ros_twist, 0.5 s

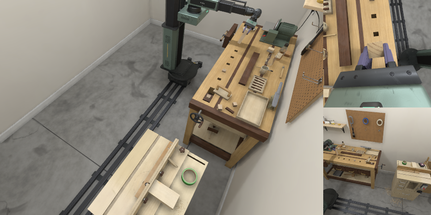R 646 -125 194, -12 -76 -64, -98 0 17, 31. Base. Camera 780 -1858 1116, -31 50 -81, 85 52 -1

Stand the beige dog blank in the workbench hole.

twist: {linear: {x: 0.000, y: 0.000, z: -0.032}, angular: {x: 0.00, y: 0.00, z: 0.00}}
gripper: {position: 0.001}
cmd_vel: {linear: {x: 0.000, y: 0.000}, angular: {z: 0.000}}
